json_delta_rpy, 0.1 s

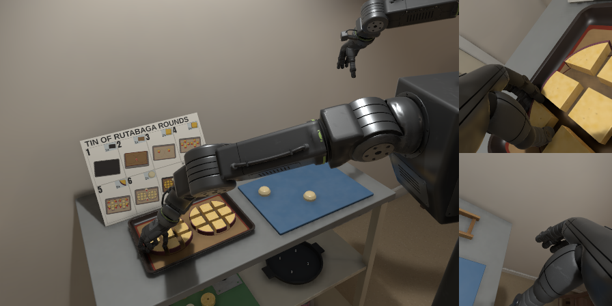R 568 22 429, 0 0 -100, 100 0 0, 81, tips 13 -10 103, 18 89 104, 3 90 105, -11 90 102, -24 88 86. L 319 687 23, -1 0 -100, 3 -100 0, 33, tips 13 -17 104, 20 -61 106, 5 -64 106, -9 -35 47, -18 -34 43. Base. Camera -444 524 781, 85 -9 -51, -14 -99 -6

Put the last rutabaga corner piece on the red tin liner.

{"left": {"position": {"x": 0.1, "y": 0.0, "z": 5.7}, "grip": 0.46, "thumb": {"thumb_x": -0.1, "thumb_y": 1.1, "thumb_z": 0.0}}}
